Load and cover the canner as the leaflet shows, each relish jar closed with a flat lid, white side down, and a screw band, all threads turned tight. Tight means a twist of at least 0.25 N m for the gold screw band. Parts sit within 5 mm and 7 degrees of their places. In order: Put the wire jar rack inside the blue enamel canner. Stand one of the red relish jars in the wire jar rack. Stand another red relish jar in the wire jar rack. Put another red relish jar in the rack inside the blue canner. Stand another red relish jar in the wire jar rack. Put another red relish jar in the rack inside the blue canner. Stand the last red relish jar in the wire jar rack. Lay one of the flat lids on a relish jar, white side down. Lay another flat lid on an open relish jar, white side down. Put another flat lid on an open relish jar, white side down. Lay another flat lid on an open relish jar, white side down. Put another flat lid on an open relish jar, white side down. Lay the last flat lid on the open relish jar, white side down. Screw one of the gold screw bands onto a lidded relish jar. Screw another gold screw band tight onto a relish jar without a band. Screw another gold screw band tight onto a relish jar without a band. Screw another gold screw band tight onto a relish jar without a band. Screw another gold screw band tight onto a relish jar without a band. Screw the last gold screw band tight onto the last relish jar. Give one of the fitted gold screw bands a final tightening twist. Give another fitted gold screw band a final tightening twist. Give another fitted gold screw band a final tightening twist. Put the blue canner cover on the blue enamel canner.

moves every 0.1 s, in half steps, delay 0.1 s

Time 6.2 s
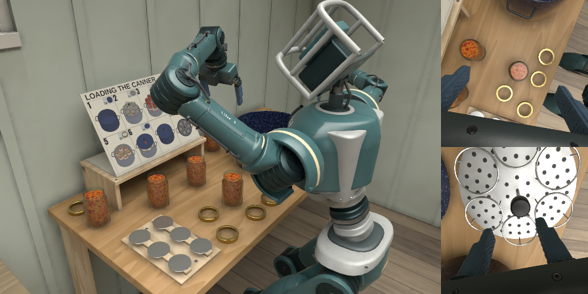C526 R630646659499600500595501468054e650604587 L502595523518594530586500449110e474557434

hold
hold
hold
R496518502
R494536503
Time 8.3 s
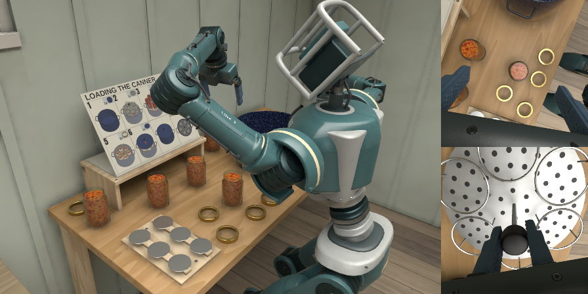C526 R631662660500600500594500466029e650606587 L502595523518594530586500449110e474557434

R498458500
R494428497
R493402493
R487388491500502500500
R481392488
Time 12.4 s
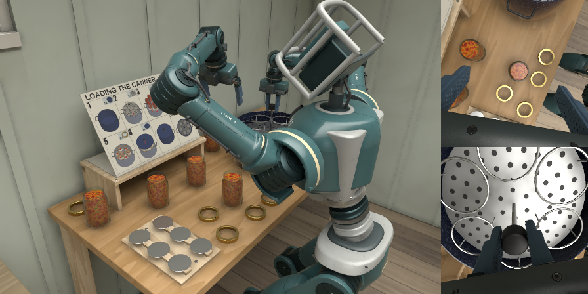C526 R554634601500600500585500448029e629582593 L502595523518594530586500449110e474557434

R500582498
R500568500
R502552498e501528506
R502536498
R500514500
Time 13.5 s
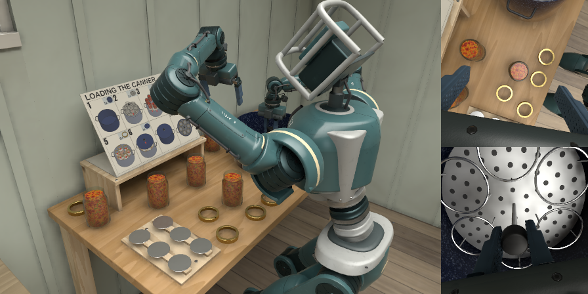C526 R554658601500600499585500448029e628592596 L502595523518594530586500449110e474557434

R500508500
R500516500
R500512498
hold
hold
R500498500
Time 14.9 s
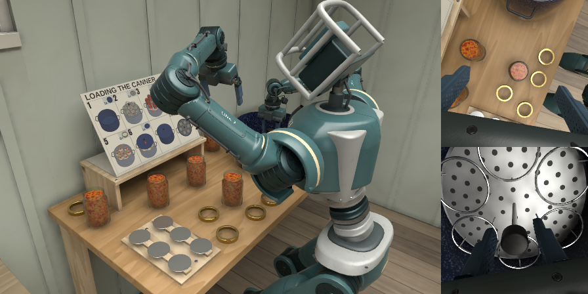C526 R554661601499600499585500448050e628592596 L502595523518594530586500449110e474557434

hold
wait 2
R500482500
R502462498
R500436500
R496418502
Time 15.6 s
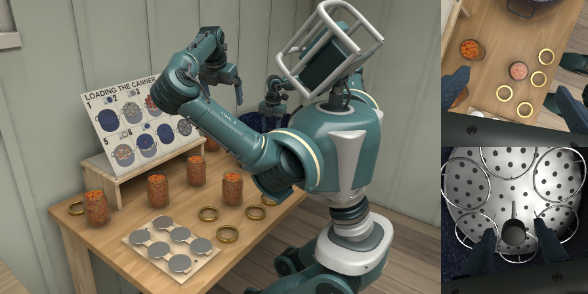C526 R554652601499600499585500447050e629591596 L502595523518594530586500449110e474557434

R489410507500502498500
R483412512500504498500e478460496
R478430514500504498500e474464497
R483454512500504498500
R489478509
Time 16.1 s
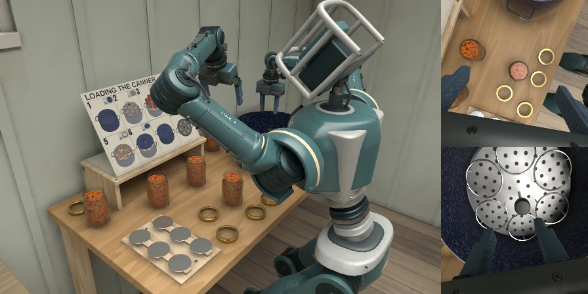C526 R550632603500600499584499445050e624583595 L502595523518594530586500449110e474557434

hold
hold
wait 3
L498498500
L492498497500498500500
L483496492502496502500
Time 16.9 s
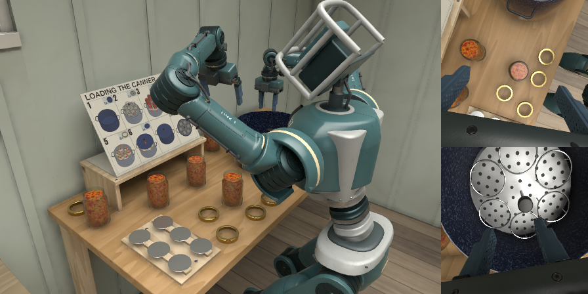C526 R549631604500600499583499445050e623583595 L502594523518594530586500449110e474557434

L475492487504492502500e505496474
L470488483504490502500e509492467
L462486478504488502500e510494463
L455484473506486503500e511496455
L449482467508484503500e511498449
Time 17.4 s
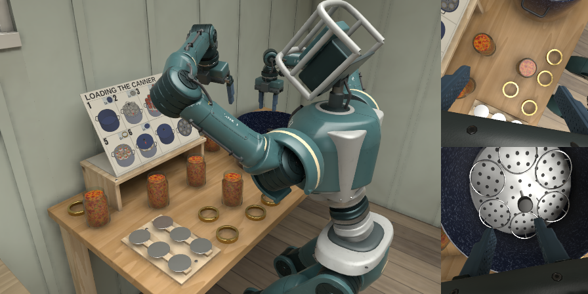C526 R549631604500600499583499445050e623583595 L492591518512593536591504459110e476556424

L444480458508482503500e514500441
L440480454510480503500e517504437
L439480449512480501500e517510433
L438480441512480499500e517516429
L440482435514478497500e520524428
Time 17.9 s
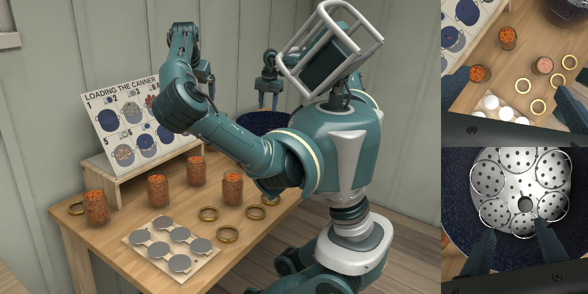C526 R549631604500600499583499445050e623583595 L476586506504589546597508475110e479557410

L445486432517478496500e520532428
L445488430519480494500e520540426
L449494430521482492500e517550429
L455504433521484490500e515560435
L462512440523488488500e512566443
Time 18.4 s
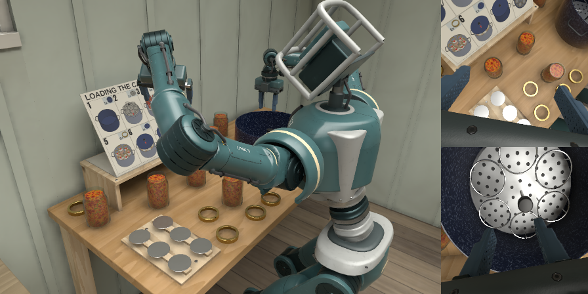C526 R549631604500600499583499445050e623583595 L461583487499579561600505496110e484568389

L469516451526492485500e507576450
L478520462526498485500e502580462
L487524474528504487500e495590473
L497522488529512491500e488600485
L506516501528520499500
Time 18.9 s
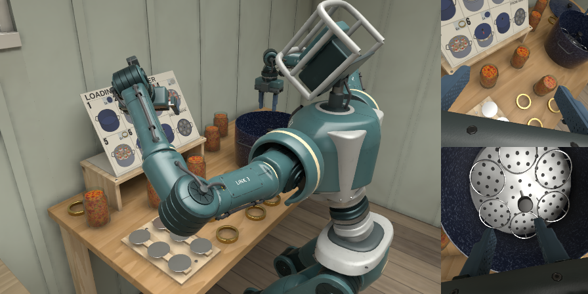C526 R549631604500600499583499445050e623583595 L454588476507560580600492498110e485590377

L515512514528526505500e470598519
L517514526523528506500e464594536
L514526536514524503500e461574550
L504546541498518496500e465548549
L498558542485512490500e467530549
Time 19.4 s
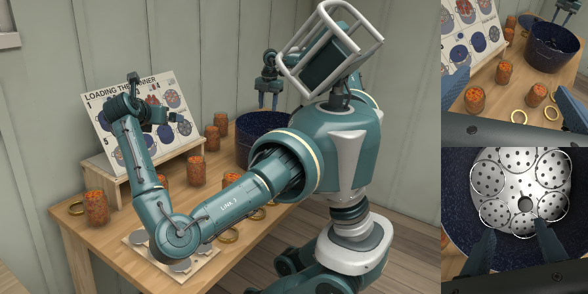C526 R549631604500600499583499445050e623583595 L457595483527545585596495473110e475617387

L496562542477508492500e467518551
L500562542473506493500e469508549
L504558541472506495500e471502549
L508556541470508499500e471492551
L508554539468508503500e473486549
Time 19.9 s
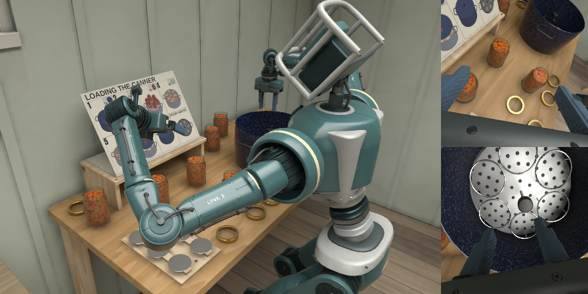C526 R549631604500600499583499445050e623583595 L458612494536563569593482469110e466619401

L508548535469506505500e475480550
L507544533469506507500e477476548
L505540527467506511500e479472548
L502534522469504513500e481468548
L498530518468502515500e486468541
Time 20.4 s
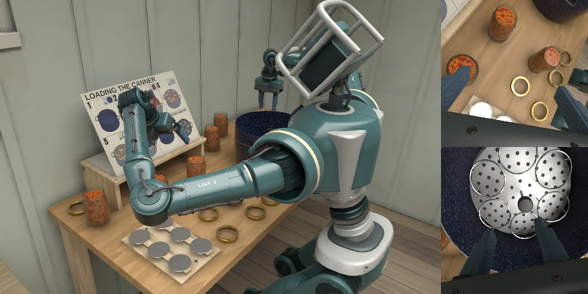C526 R549631604500600499583499445050e623583595 L460624502533583545593479469110e460613414

L495526512470500515500e488464541
L493522507472500517500e490462535
L492518503474500517500e493468533
Re500496500 L488512503476498518500e495466530
L486510499476496518500e497468526
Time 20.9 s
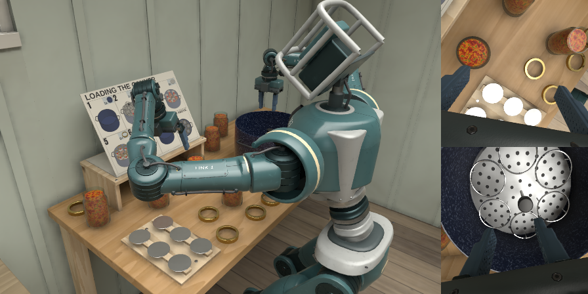C526 R549631604500600499583499445050e623582595 L457630504519596521596487474110e458603424

L486506497478496516500e500466522
L484502496482498516500e500472520
L486500497484498514500e500478516
L488500495487496513500e501478514
L488498495489496511500e503478510
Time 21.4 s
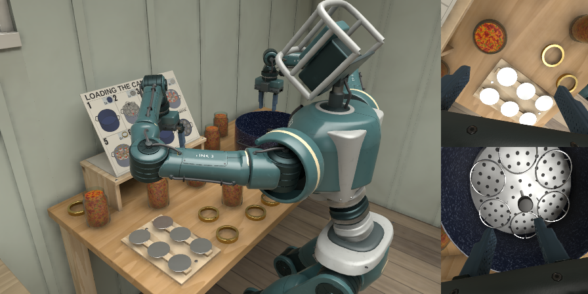C526 R549631604500600499583499445050e623582595 L453631503505600505598496479110e458596429

L490498495491498507500e501486508
L494498497493498505500e501490506
L496500500
hold
hold
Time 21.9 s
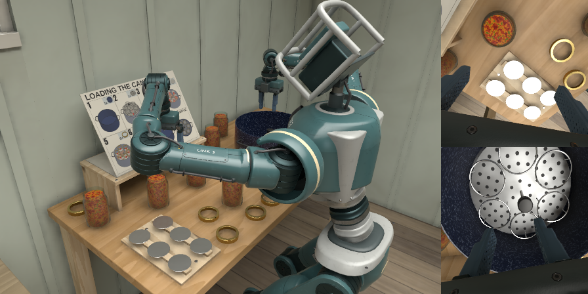C526 R549631604500600499583499445050e623583595 L452630503500600500598500480110e458593431

hold
L490504483500510500500
L475510465500522502474
L457516445502538500500
L439522431500552500500
L421528429500564500500
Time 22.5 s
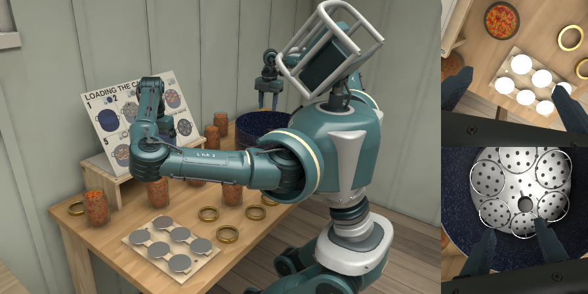C526 R549631604500600499583499445050e623583595 L445633494500600501591500459094e459597421

L408532440500574500500e506514466
L396534459500580500500e501508494
L389534482500578500500e495506526
L391532507500574502500
L397528525502568502500
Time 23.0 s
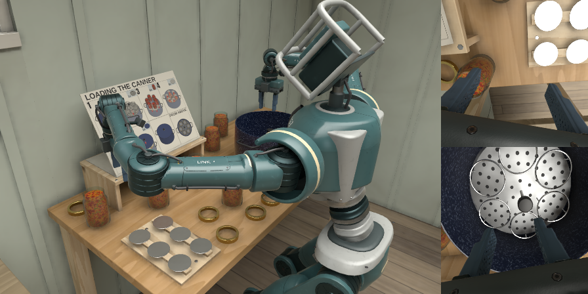C526 R549631604500600499583499445050e623582595 L420641482501600500549500413084e459599420

L412532533502556502500
L430538537500544502500
L453542529500530502500
L476542518500516502500
L489528509
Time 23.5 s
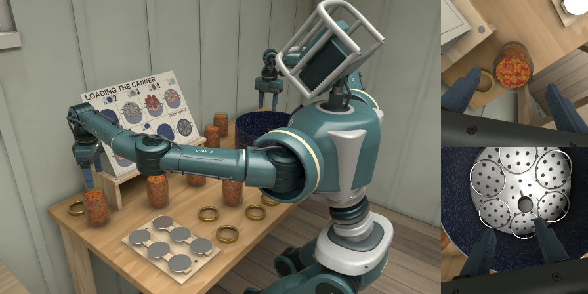C526 R549631604500600499583499445050e623582595 L399651489501600500503500400084e458602444

hold
L500500504502500502500
hold
hold
hold
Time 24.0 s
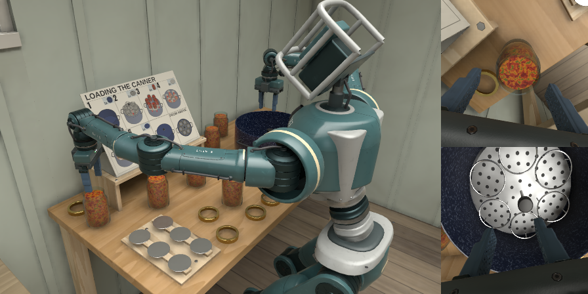C526 R549631604500600499583499445050e623582595 L397655490500600501500501400084e458603446

L500500500
L498504498
L497514492
L495526489
L497540492
L498546498
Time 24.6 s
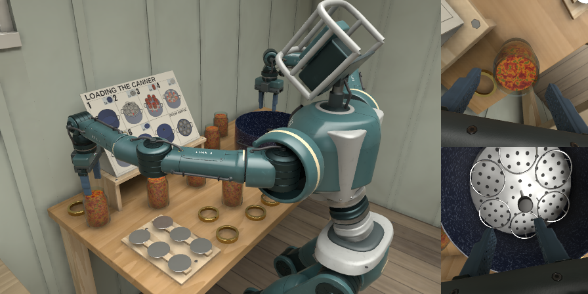C526 R549631604500600499583499445050e623582595 L396659488500600501500501400084e458606445

L500538500
L500526500
L500512500
hold
L500500500
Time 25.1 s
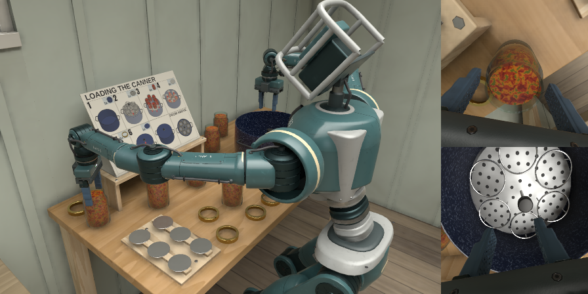C526 R549631604500600499583499445050e623582595 L396666488500600501500501400084e458609445

L500500500500500500472
hold
L500500500
hold
hold
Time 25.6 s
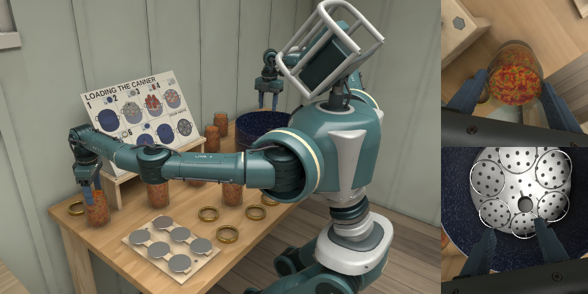C526 R549631604500600499583499445050e623582595 L396666488500600501500501400066e458609445

hold
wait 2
L502482498
L510462497500502500500
L529442491500504500500e494470445
L554434483500508500500
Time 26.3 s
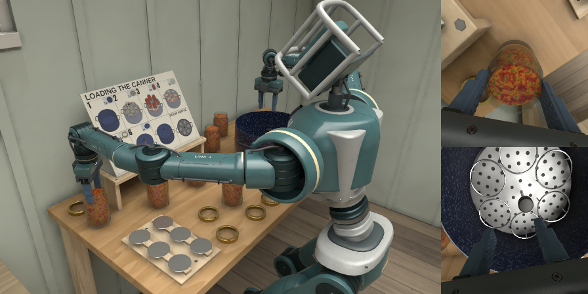C526 R549631604500600499583499445050e623582595 L397663488500600500500500400066e458608443

L577442476500512500500
L593450475500516500500
L601454476500518500500
L609452481500518500500e515484429
L612454486500518498500e516482441
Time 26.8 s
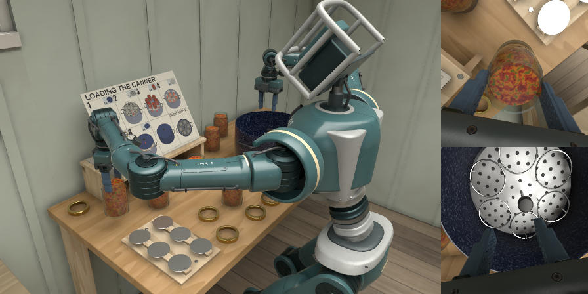C526 R549631604500600499583499445050e623583595 L422648482499600500486500401066e459602416

L614452490500518498500
L611450497500518500500
L610452503500520500500
L612452510500520500500
L613452514500520500500
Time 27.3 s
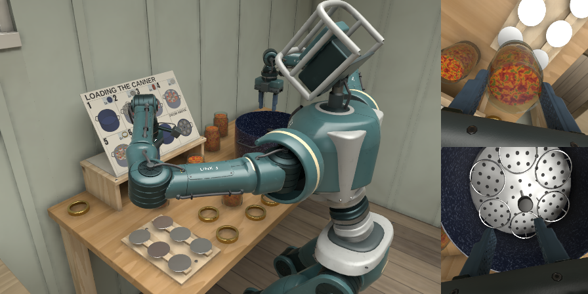C526 R549631604500600499583499445050e623583595 L452637480500600500468500405066e462598409

L610452522500520500500
L610452527500518500500e491466543
L607452533500518500500e490462557
L607452539500520500500e491458571
L604454543500520500500e500438574
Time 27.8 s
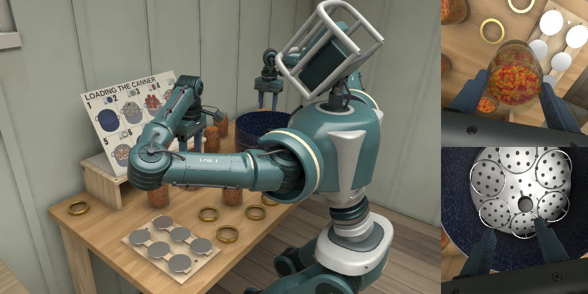C526 R549631604500600499583499445050e623583595 L483625487500600500452500412066e460590422

L603454549500518500500e509430583
L597456550500516500500e515440590
L589458551500516500500e519450590
L570468543502512498500e521462573
L551476531502508498500e517474552
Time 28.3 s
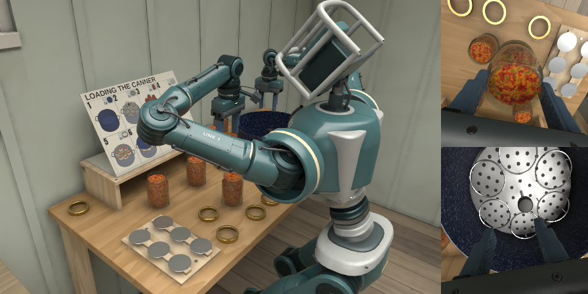C526 R549631604500600499583499445050e623583595 L508614500500600500438500421066e464575444

L526484517500504500500e511484529
L507492507500502500500e505494511
hold
L500496500
hold
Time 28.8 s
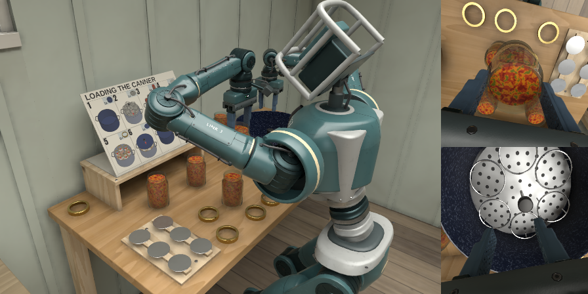C526 R549631604500600499583499445050e623583595 L513612503500600500436500423066e465573448

B500499500
B500496500
B501492500
B502488500
B502485500
B502482500
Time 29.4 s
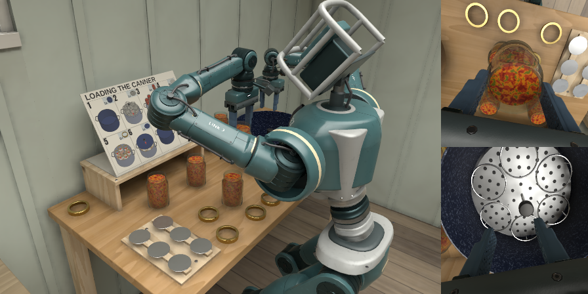C526 R551631607500600499583499445050e626583599 L515612506500600500436501423066e468573452

B502479500
B502476500
B503473500
B503471500
B503469500
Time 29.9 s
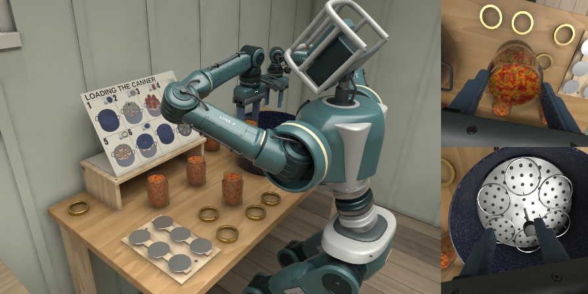C526 R558631617500600499583499445050e632583608 L522612516500600500436501423066e474573461

B504467500
B504465500
B504464499
B504463499
B504463500
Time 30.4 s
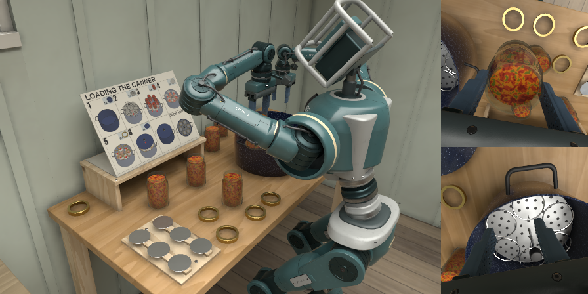C526 R568631633500600499583499445050e642583624 L532612532500600500436501423066e484573477

B504462500
B504462500
B504463500
B504463500
B504464500
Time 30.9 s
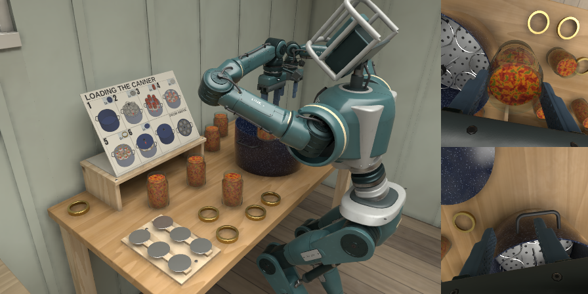C526 R581631652500600499583499445050e657583644 L545612551500600500436500423066e498573498

B504465500
B504467500
B503469500
B503471500
B503474500
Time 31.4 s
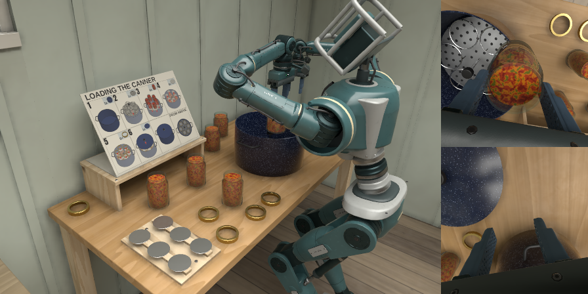C526 R591631668500600499583499445050e667583660 L555612567500600500436500423066e508573513

B503477500
B502479500
B502482500
B502486500
B501489500
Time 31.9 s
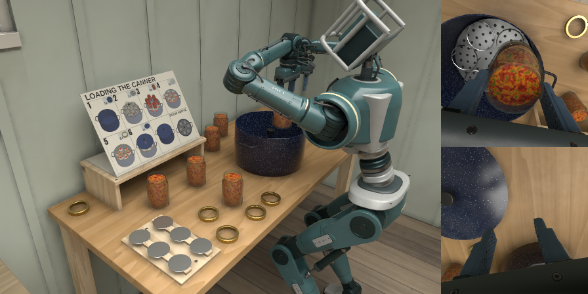C526 R598631677500600499583499445050e672583668 L562612576500600500436500423066e514573521

B500492500
B500496500
hold
hold
hold
